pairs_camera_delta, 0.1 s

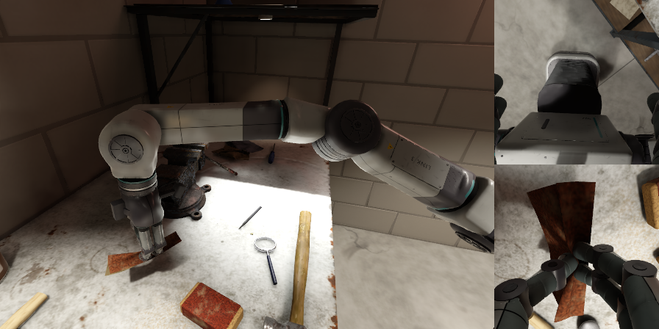R -197 167 492, -9 87 48, 68 41 -61, 0, tips 0 -8 146, 12 5 147, -12 4 147. L 344 99 75, -2 88 48, -50 -42 75, 126, tips 0 75 145, 12 -74 147, -12 -74 147. Camera 486, 3 -88 -48

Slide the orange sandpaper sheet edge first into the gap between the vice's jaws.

R: position x=+1 y=-1 z=-1 rotation rx=+0.0 ry=-0.1 rz=+0.1 thumb thumb_x=+0 thumb_y=+12 thumb_z=-6 index index_x=+0 index_y=-6 index_z=-3 middle middle_x=+0 middle_y=-8 middle_z=-4 | L: position x=+1 y=+0 z=+0 rotation rx=+0.0 ry=-0.1 rz=+0.1
